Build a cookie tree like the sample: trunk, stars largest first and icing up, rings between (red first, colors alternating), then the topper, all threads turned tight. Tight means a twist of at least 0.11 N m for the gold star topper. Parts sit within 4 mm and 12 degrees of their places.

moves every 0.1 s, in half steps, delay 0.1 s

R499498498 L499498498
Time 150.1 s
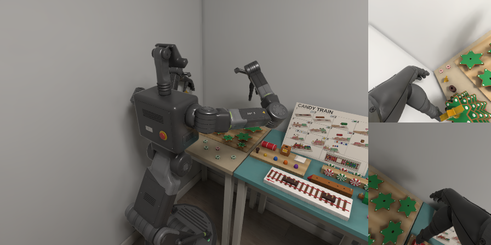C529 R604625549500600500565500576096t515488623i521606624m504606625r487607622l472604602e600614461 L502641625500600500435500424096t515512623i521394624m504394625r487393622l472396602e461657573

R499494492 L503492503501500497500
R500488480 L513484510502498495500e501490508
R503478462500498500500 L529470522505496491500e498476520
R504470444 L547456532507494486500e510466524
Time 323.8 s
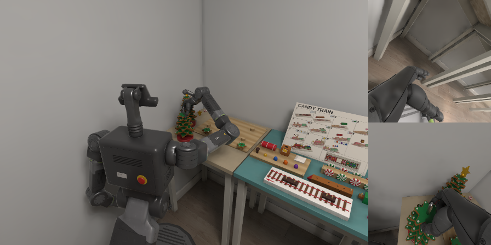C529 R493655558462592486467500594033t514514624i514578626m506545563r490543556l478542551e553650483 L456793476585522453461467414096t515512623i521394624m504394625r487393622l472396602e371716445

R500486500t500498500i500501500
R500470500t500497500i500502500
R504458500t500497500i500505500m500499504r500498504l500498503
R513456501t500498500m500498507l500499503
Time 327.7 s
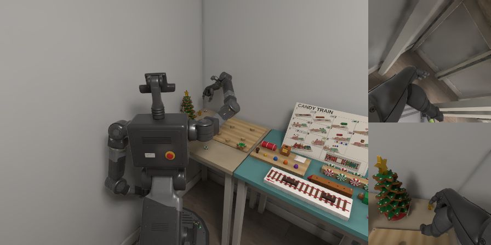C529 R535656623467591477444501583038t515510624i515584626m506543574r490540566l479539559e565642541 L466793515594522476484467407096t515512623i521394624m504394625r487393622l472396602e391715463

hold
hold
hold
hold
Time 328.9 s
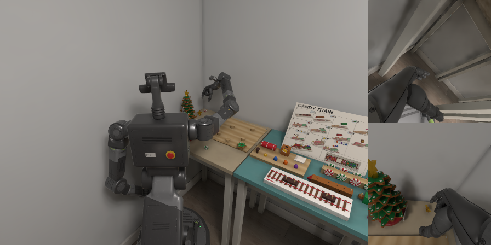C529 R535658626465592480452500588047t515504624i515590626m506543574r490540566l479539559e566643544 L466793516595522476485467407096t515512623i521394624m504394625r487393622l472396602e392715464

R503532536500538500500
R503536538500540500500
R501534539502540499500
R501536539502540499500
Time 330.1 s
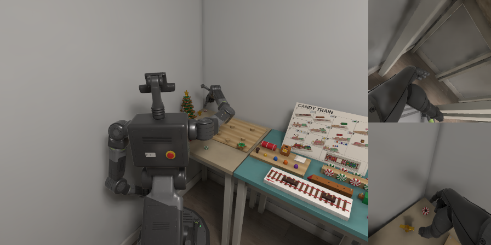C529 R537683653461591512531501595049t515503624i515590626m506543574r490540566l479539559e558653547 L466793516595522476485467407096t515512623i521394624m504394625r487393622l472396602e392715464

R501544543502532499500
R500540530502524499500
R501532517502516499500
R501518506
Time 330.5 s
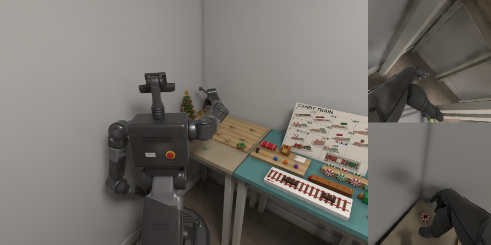C529 R537691660463591519546500589049t515503624i515591626m506543574r490540566l479539559e551653550 L466793516595522476485467407096t515512623i521394624m504394625r487393622l472396602e392715464

hold
hold
hold
R499510498t500506500i500495500
R502522499t500511500i500490500
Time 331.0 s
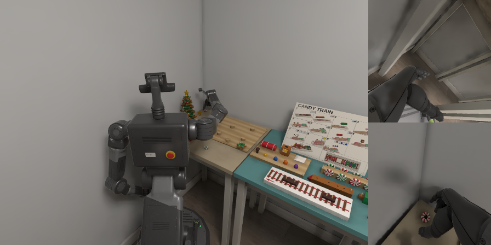C529 R537693661464591520548500588047t515504624i515590626m506543574r490540566l479539559e550654551 L466793516595522476485467407096t515512623i521394624m504394625r487393622l472396602e392715464

R502534499t500512500i500489500
R500532500t500511500i500489500
R499528498t500509500i500488500
R497516499t500509500i500488500
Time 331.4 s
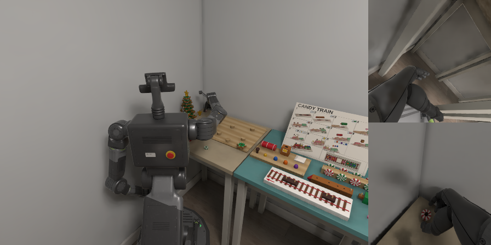C529 R538699661464591520548500588028t515517624i515577626m506543574r490540566l479539559e549656551 L466793516595522476485467407096t515512623i521394624m504394625r487393622l472396602e392716464

Rt500509500i500488500
R497498499t500510500i500494500
R499486498t500501499i500497499
R499472498t501504499i501493498m500500499r500500499e511484500
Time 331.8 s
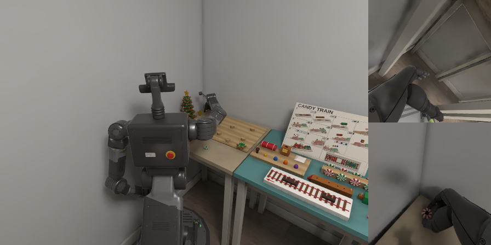C529 R537700661464591520548500588015t515525625i515567626m506543574r490540566l479539559e548657551 L466793516595522476485467407096t515512623i521394624m504394625r487393622l472396602e392715464

R499452492500498500500t501507498i502488497m500500497r500500497l500500497
R496440480500494500500t501505499i501494499l501500497
R492430456500486500500t500507499i500494499m500500497r500500497
R487424436500478500500m500500497r500500497l501501497
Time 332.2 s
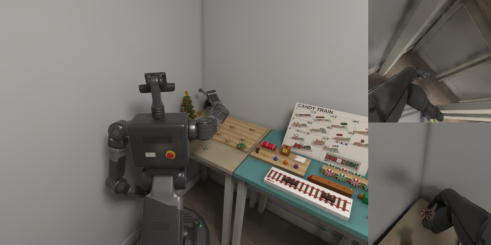C529 R537691658464591519545500589015t515524624i516565625m506543572r490540563l479539557e552655550 L466793516595522476485467407096t515512623i521394624m504394625r487393622l472396602e392715464

R484424418500474500500t501508498i501492498m500500497r500500497
R480426413498472501500t501510498i501491497m500500497r500500497l500500498
R475428408498470501500t501511498i502489497m500500497r500500497l500500498e565486459
R474428409498470501500t501512497i502488496m500500497
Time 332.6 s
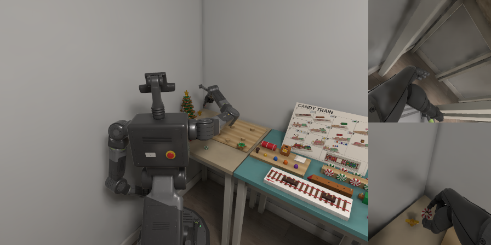C529 R534677643461591513530499595015t515524624i515564625m507544568r491540560l479539554e566655541 L466793516595522476485467407096t515512623i521394624m504394625r487393622l472396602e392715464

R471432408499470498500t501514496i502487496m500500497r500501498l500501498
R469432409498470501500t501515496i502486496m500500497
R466434406498468501500r499501498l500501499
R464436407498468501500t501514497m500501498r499501499l500501499
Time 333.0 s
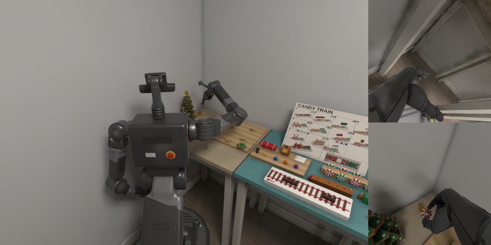C529 R528664625460592505511499599014t515525624i515564625m507544564r491541558l479540552e576652534 L466793516595522476485467407096t515512623i521394624m504394625r487393622l472396602e392716464

R460438408498468501500
R459440411498468501500
R457440412498468501500r500501499l500501500e517478484
R454440409498468501500
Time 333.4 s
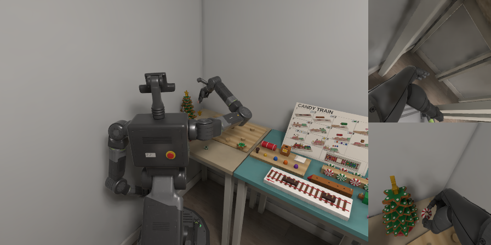C529 R521653606460592496490500600014t515525624i515564625m507545563r490541557l478541551e582649529 L466793516595522476485467407096t515512623i521394624m504394625r487393622l472396602e392716464

R451442408500468500500
R449450409498468501500
R444452406498470501500
R442458407498472501500
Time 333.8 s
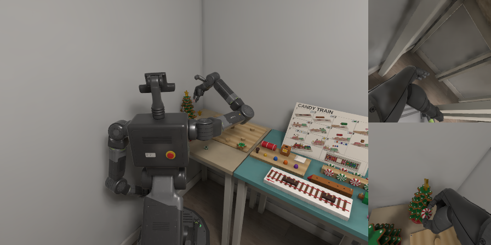C529 R512642588462592488470500595014t515525624i515564625m507545563r490542556l478542551e584645527 L466793516595522476485467407096t515512623i521394624m504394625r487393622l472396602e392715464

R440464406498474501500
R437470405498476501500
R439476409499478503500
R445482417499482503500e493484509
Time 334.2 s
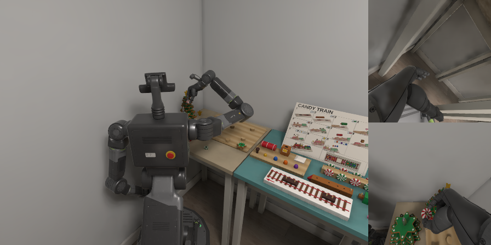C529 R499636567464592482453500588014t515525624i515564625m507545563r490542556l478542551e583642529 L466793516595522476485467407096t515512623i521394624m504394625r487393622l472396602e392715464

R459496439498486501500
R473504464
R487506486
Rt501510498i501491497r500501499
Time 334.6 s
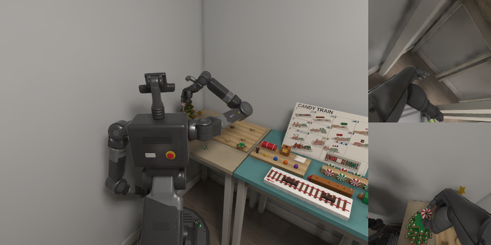C529 R493636558466592479448500586014t515525624i515564625m507545563r490542556l478542551e582641530 L466793516595522476485467407096t515512623i521394624m504394625r487393622l472396602e392716464

R498500501t501506499i501494499r500501500
R498500501500498500500m500500501
Rm500500502r500500501l501499501
hold
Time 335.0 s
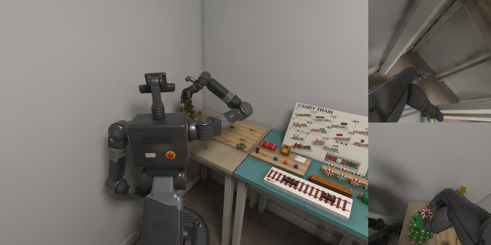C529 R493636558465591479448500585015t515524624i515565626m507545563r490543556l478542551e582641530 L466793516595522476485467407096t515512623i521394624m504394625r487393622l472396602e392716464

hold
hold
hold
R499500503
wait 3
R497500503
R494502507
R494508507
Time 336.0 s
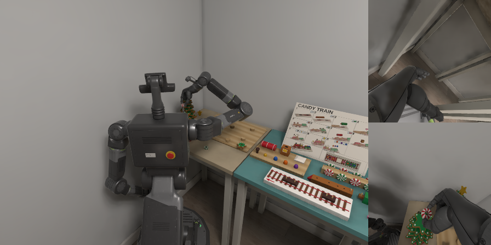C529 R493636558465591479447500585015t515524624i515565626m507545565r490543557l479541552e582641530 L466793516595522476485467407096t515512623i521394624m504394625r487393622l472396602e392716464

R497516503
R500522500
R500526500
R498528501
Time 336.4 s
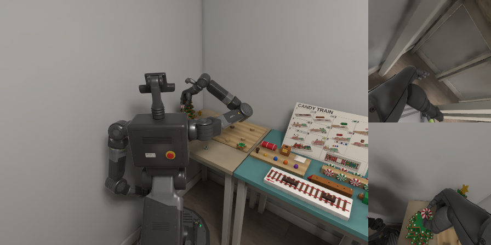C529 R493640559466591479447500585015t515524624i515565626m507545565r490543557l479541552e582643529 L466793516595522476485467407096t515512623i521394624m504394625r487393622l472396602e392716464

R498530501
R498540501
R498548501
R498542501
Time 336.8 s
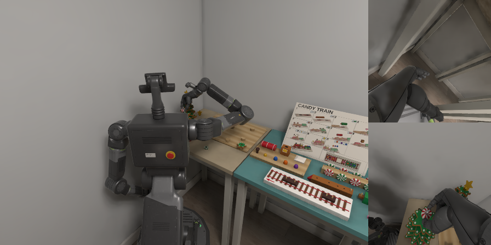C529 R493648559465591479447500585015t515524624i515565626m507545565r490543557l479541552e584648526 L466793516595522476485467407096t515512623i521394624m504394625r487393622l472396602e392716464

R498528501
hold
R499504503
hold
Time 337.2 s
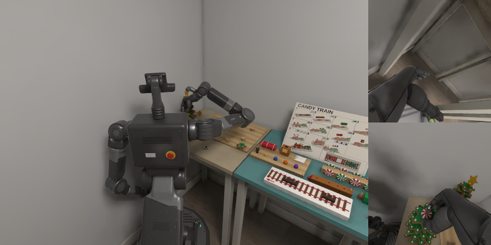C529 R493652559465591479447500585015t515524624i515565626m507545565r490543557l479541552e585650525 L466793516595522476485467407096t515512623i521394624m504394625r487393622l472396602e392716464

hold
hold
Re508486492
Re517466484
Re520454480
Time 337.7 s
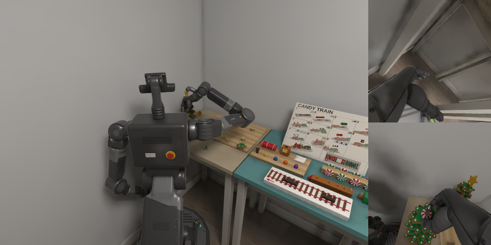C529 R493652559465591479447500585015t515524624i516565626m507545565r490543557l479541552e585649525 L466793516595522476485467407096t515512623i521394624m504394625r487393622l472396602e392716464

Re521450478
Re515450480
Re516450478
Re513452479
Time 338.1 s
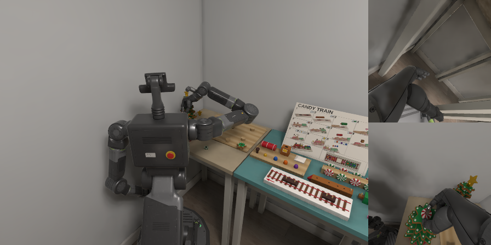C529 R493652559466591479447500585015t515524624i516565626m507545565r490543557l479541552e589640521 L466793516595522476485467407096t515512623i521394624m504394625r487393622l472396602e392716464

Re509454481
hold
hold
hold
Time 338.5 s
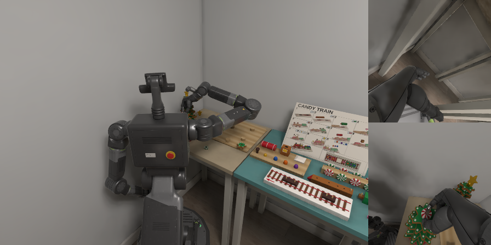C529 R493652559466591479447500585015t515524624i516565626m507545565r490543557l479541552e591631517 L466793516595522476485467407096t515512623i521394624m504394625r487393622l472396602e392716464

R498500501t500505499i500495498r500500501
Rt500502500i500498500r500500501
Rt500499500i500501500r500500499
R498498501i500501500r500500499
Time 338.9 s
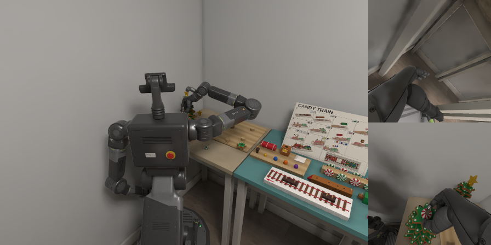C529 R493652559465591479447500585016t515524624i515565626m507545565r490542558l479541552e591632517 L466793516595522476485467407096t515512623i521394624m504394625r487393622l472396602e392716464

R498486501t500498500i500502500
R501474502t500497500i500503500
R508468508t500494500i500507500m500500501r500500501l500500501
R521474513500498500500t500490500i500512500m500500502r500499502l500499502
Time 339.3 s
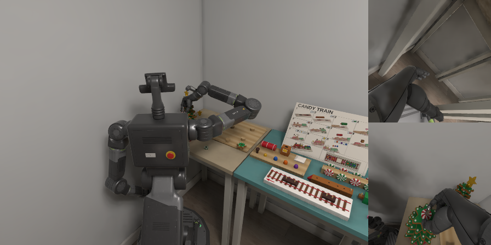C529 R493649559465591479447500585020t515521624i515568626m507545565r490542557l479541552e591630517 L466793516595522476485467407096t515512623i521394624m504394625r487393622l472396602e392716464

R545494524500494500500t500486500i500515500m500500506r500498506l500498505
R570518531500492500500t500484500i500517500m500500506
R582546532500486500500t500482500i500517500m500500505r500500504l500500503
R582568528500482500500t500486500i500514499m500499504r500500502l500500502
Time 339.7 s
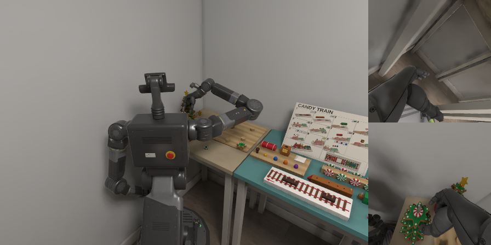C529 R501648562466591478445500583042t515508625i515584626m507544570r490540562l478539556e593632514 L466793516595522476485467407096t515512623i521394624m504394625r487393622l472396602e392716464

R578584523500478500500t500493499r500500502e518530457
R573588518500478500500t500499500r500500502l500500502e516524461
R572592515500478500500t500501500i500501500r500500502
R568592512499480498500l501500501
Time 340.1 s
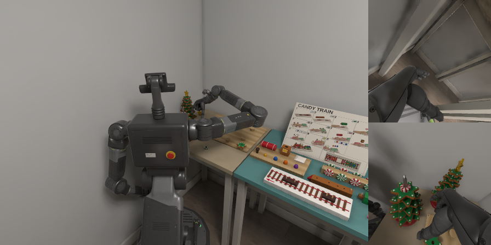C529 R517663567469591473434500575061t515495624i515598625m507543574r490541565l478539558e597638505 L467793516595522476485467407096t515512623i521394624m504394625r487393622l472396602e392716464

R563590510499484498500
R555584507502488499500
R539568505
R519544503
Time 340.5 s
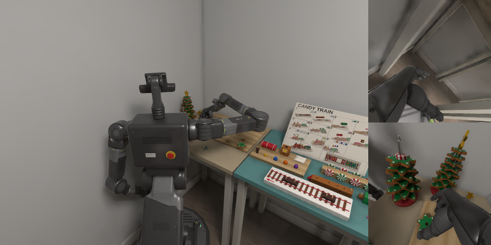C529 R530681568472591470426500567060t515495625i515598625m507543574r490541566l479539559e598643500 L466793516595522476485467407096t515512623i521394624m504394625r487393622l472396602e392716464

R505522502499500498500
hold
hold
hold
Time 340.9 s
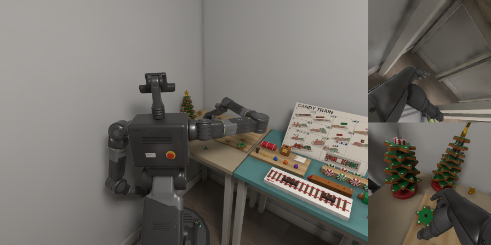C529 R533687568473591470425500567060t515495625i515598625m507543574r490541566l479539559e598645499 L466793516595522476485467407096t515512623i521394624m504394625r487393622l472396602e392716464

R498510501t500502500i500497500
R498520501t500508500i500491500
R499532503t500511500i500488500
R499532503t500511500i500488500
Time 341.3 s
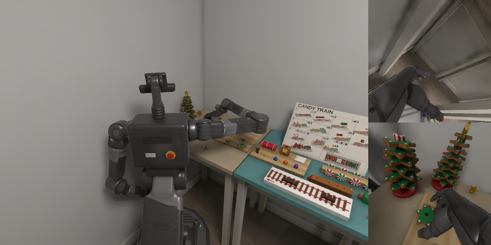C529 R533690568473591469425500567052t515501625i515592625m507543574r490541566l479539559e598645499 L466793516595522476485467407096t515512623i521394624m504394625r487393622l472396602e392716464

R498526501t500510500i500488500
R498516501t500510500i500488500
Rt500510500i500488500
R498500501t500509500i500495500
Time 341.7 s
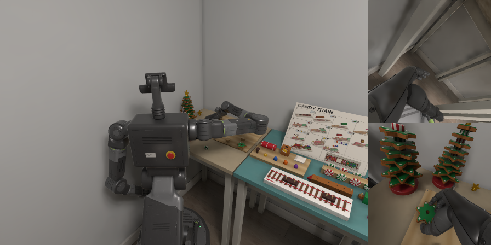C529 R533695568473591470425500567032t515513625i515576625m507543574r490541566l479539559e598647499 L466793516595522476485467407096t515512623i521394624m504394625r487393622l472396602e392716464

R498486501t500498500i500499500
R496468502t501505499i501491498m500500499r500500499l500500499
R492442501t501513497i502482496m500500497r500500497l500500497
R486418497t501521496i502479495e502474504
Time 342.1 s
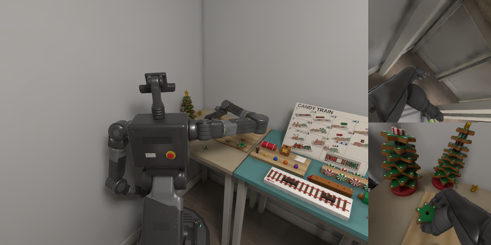C529 R533691568473591470425500567029t515514625i515573625m507543573r490541566l479539559e598646499 L466793516595522476485467407096t515512623i521394624m504394625r487393622l472396602e392716464

R476400495i502481495m500500497r500500497l501500497
R468392492t502523496i503479495m500500497r500500497l501501498
R461388491m500500497l501501498
R458392490m500500497r500500497l500500498
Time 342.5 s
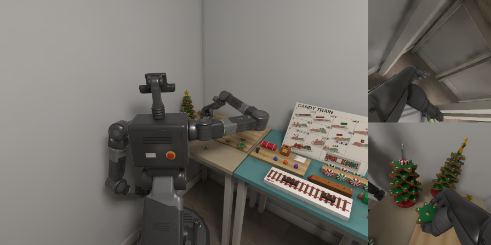C529 R528672567473591470425500567027t515516624i515572625m507544569r491540562l479540555e598642501 L466793516595522476485467407096t515512623i521394624m504394625r487393622l472396602e391716464

R453394488m500500497l500500498
R451396487i502478494m500500497r499500497l500500498
R443398483e484464538
R436406482m500501497r500501498l500501498
